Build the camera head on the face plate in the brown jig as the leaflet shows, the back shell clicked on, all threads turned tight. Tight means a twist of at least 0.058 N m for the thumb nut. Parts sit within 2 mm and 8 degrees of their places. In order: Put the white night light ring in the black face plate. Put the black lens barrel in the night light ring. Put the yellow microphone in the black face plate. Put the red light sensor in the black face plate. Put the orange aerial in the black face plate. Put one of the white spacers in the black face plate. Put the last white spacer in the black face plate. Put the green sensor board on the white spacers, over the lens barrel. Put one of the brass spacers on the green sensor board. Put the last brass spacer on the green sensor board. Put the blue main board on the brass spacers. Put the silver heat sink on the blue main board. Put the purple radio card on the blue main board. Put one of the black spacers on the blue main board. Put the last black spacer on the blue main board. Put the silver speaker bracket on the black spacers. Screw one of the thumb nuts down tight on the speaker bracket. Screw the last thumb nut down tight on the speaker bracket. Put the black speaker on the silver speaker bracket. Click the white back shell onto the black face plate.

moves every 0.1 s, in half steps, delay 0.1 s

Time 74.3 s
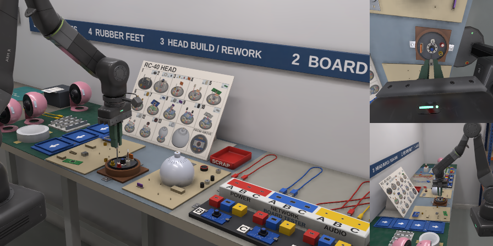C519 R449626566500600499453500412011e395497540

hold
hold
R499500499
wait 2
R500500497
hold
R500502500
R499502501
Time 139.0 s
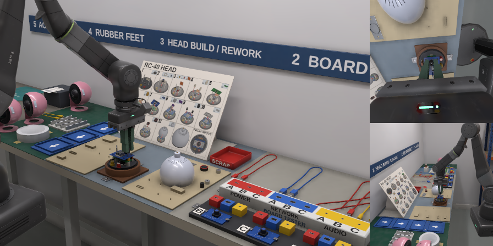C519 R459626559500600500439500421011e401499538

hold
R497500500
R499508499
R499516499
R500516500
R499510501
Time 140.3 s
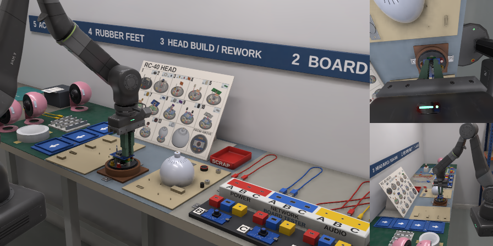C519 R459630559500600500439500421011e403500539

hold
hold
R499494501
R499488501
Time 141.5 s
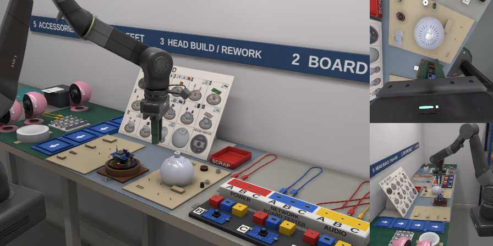C519 R489616547499600501489501401023e415503533

R619522450499434499500
R611542453499440499500
R584562465500454497500
R547574482500472497500
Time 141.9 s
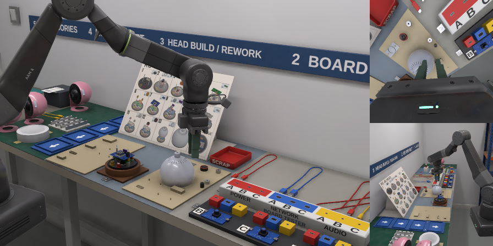C519 R513625537499600500532501405023e435517532

R518560493499486499500
R503532497
R499510499
hold
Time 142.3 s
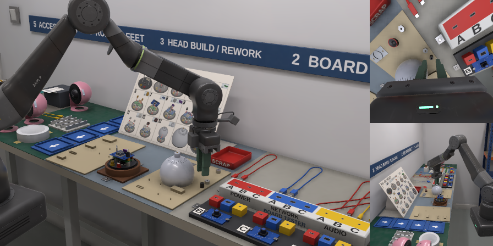C519 R515634536499600500538500407023e440522532

hold
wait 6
R496496499
hold
R497498500
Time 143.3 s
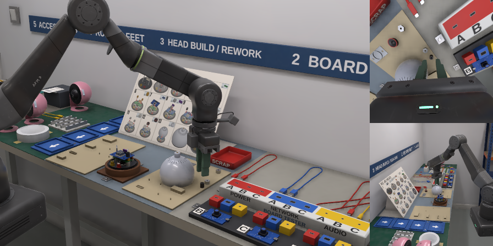C519 R515633535500600500538500407023e440521532

hold
R497502500
R497512500
R497524500
R497532500
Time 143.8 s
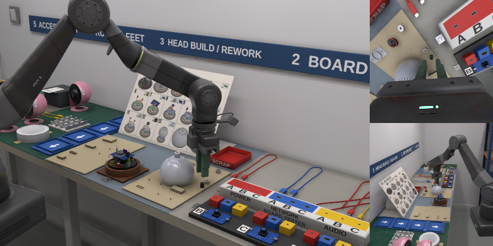C519 R515636536500600500538500407023e441523533

R496536499
R497528497
R499516499
R497506500
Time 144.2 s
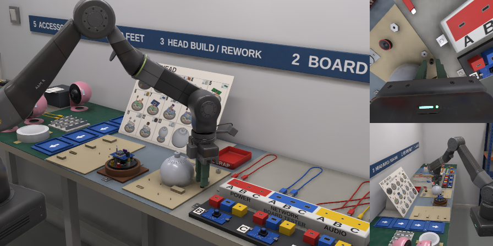C519 R515643535499600500538500407023e443525533

hold
hold
R499498499501500499485
hold
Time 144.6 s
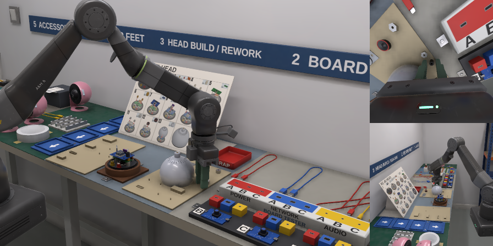C519 R515643536500600500538500407023e443525533

hold
hold
hold
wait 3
R497492500
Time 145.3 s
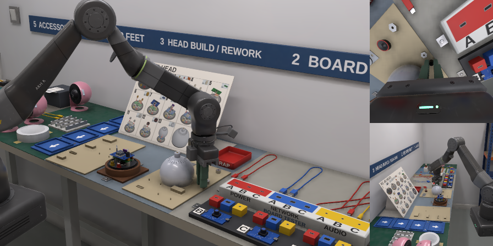C519 R515643535500600500538500407011e443525533

R497482500
R496456501500502500500
R491430503500504500500
R473406510500510500500
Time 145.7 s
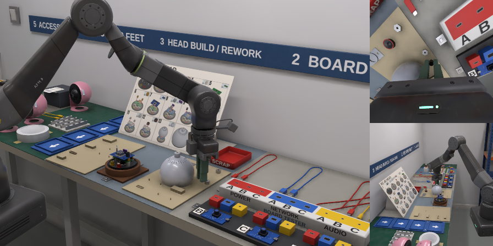C519 R514634536500600500536500407011e439521533

R452398520500520500500
R422422535500534500500
R398458548500546500500
R385484552499552501500
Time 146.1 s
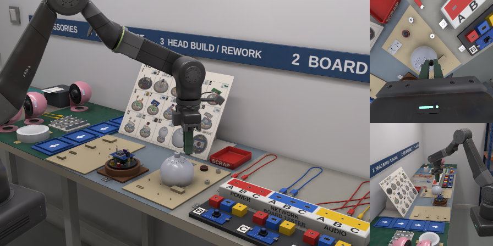C519 R499618543501600500512500401011e422507533

R381496553501554501500
R379502554501554501500
R379504554501554501500
R382506555500554500500
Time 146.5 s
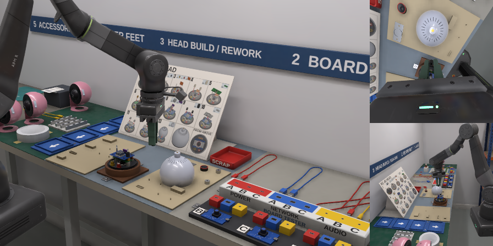C519 R472618555500600500471500404011e405499535

R388506552500552500500
R405510543501544501500
R426514534501532501500
R457514520501518501500
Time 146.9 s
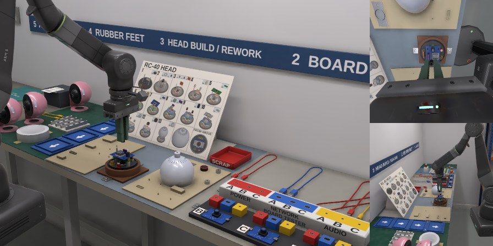C519 R451621565500600500441500419011e393496537

R484510507500508500500
hold
R499500499
hold
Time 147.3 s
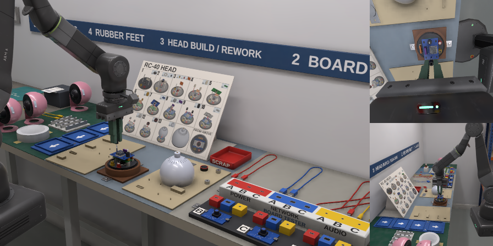C519 R449622566500600500439500421011e393496537

hold
hold
hold
R500500500
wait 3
R499504499
R499510499
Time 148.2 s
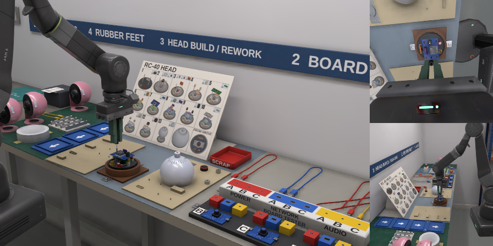C519 R449622566500600500439500421011e393496538

R500512500
R500510500
R497512500
R497512500
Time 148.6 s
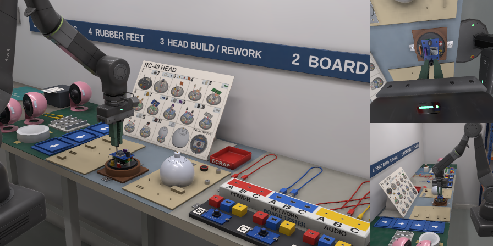C519 R450625566500600500439500421011e395497539

hold
hold
hold
R499508499
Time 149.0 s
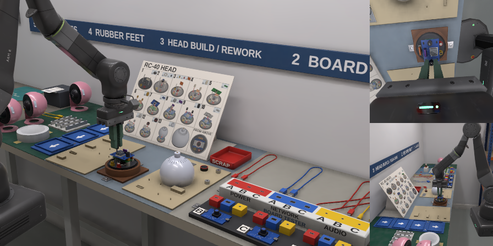C519 R449626566500600500439500421011e396497540

R497518500
R499516501
R500510500
R499504499
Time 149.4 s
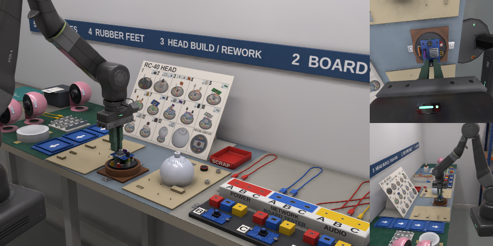C519 R449630566500600499439500421011e398498542

hold
hold
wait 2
R499500499501500499510
R499500499501500499505
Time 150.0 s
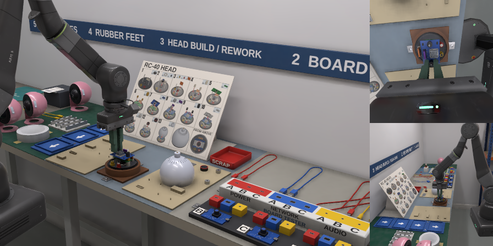C519 R449630566500600500439500421011e398498542

hold
hold
hold
hold
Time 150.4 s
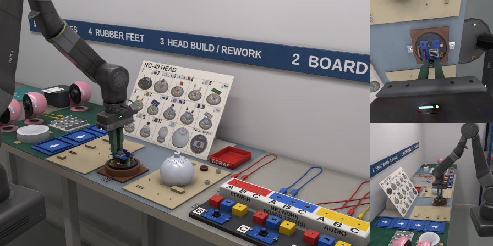C519 R449630566501600500439501421016e398498542

R499496501
R499492501
R500474500
R501450499
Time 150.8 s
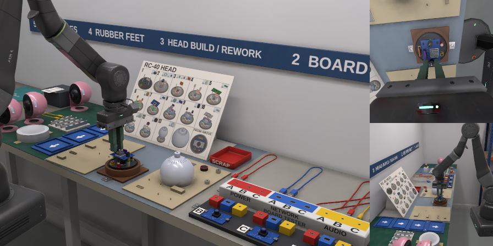C519 R450627567501600500439501421016e396498540

R525442503
R562452512
R592482519499502501525
R606522522
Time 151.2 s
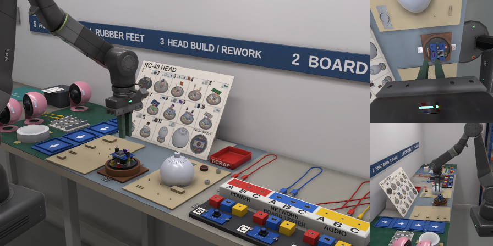C519 R462618569500600500438500421016e399498539

R610548523
R609556522
R607556520501500499500
R605554520
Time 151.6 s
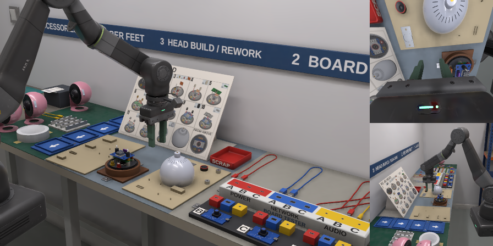C519 R487630574500600500438500422041e420512549

R590552517501502499500
R568548515
R542536509
R518520504
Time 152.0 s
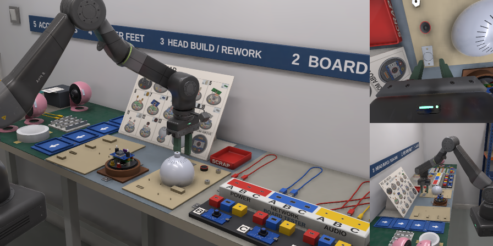C519 R503640577499600500437500422041e433524554

R504506501
hold
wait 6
R496498499
hold
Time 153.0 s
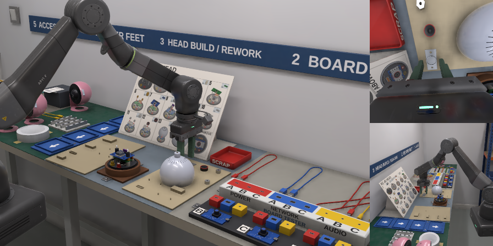C519 R504641577500600500437500422041e434525554

hold
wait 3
R497498500500498500500
R497498500500496500500
hold
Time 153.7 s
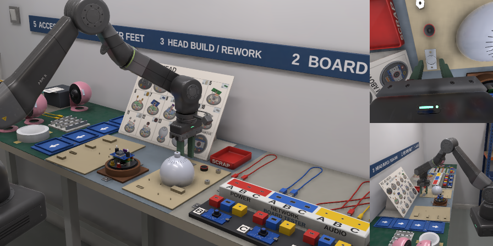C519 R503641577500600500438500421041e434525554

hold
hold
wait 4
R499506499
R499516499500502500500
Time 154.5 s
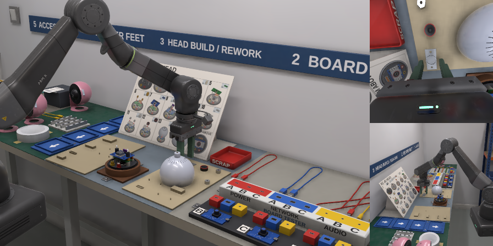C519 R503642577500600500439500421041e434525554

R499516499
R500510500500502500500
R499504499
hold
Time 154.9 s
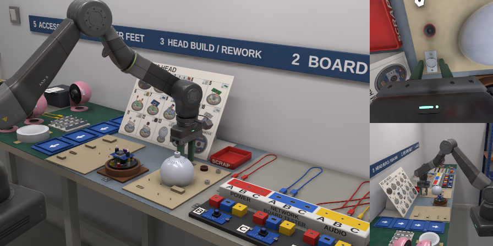C519 R504645577500600500437500422041e436527555

hold
R497498500500500500483
hold
hold
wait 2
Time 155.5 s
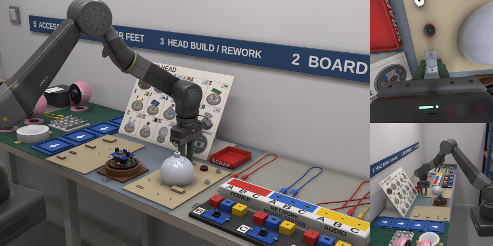C519 R504645577500600500437500422030e436527555

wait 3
R499494499
R494486497
R475472491
R449458486
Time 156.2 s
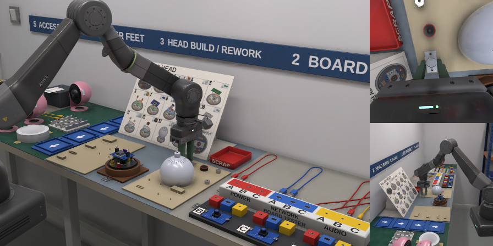C519 R503643577500600500437500422029e433524554

R422450478
R401448471500498500500
R391446467
R388448467499498501500
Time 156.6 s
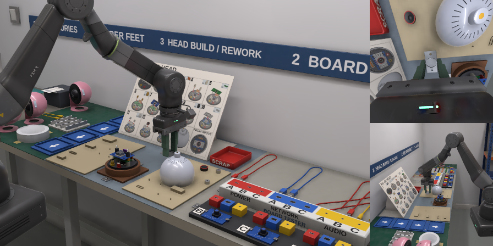C519 R485632572500600501438501421029e417509547

R388450467
R393456468
R408476473501498501500
R429496480
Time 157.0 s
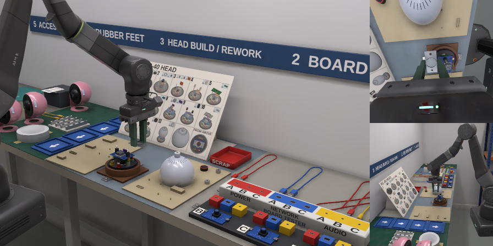C519 R461622565500600500439500421029e399498538

R462506490
R487506496
R499504499
hold
